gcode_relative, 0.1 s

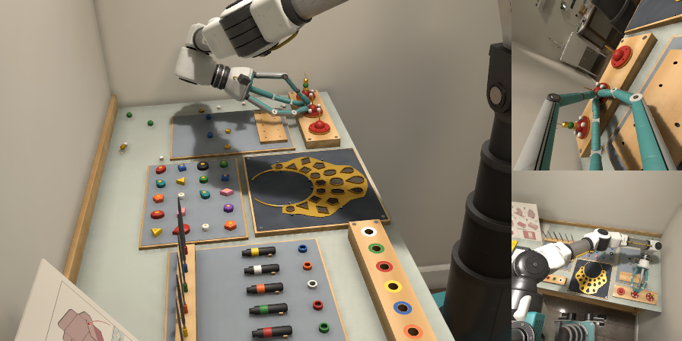R -437 -280 45, 26 89 -37, -10 -36 -93, 7, tips 0 -9 200, 10 4 200, -10 3 199. Base. Camera 787 -716 658, -83 21 -53, 27 96 -4

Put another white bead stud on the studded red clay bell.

G91 G1 X-0.4 Y-1.2 Z1.7 A0.0 B0.0 C0.0 S10.3
M100 (thumb) 0.0 -1.3 0.1
M100 (index) 1.8 0.9 -0.1
M100 (middle) -1.8 0.6 0.0
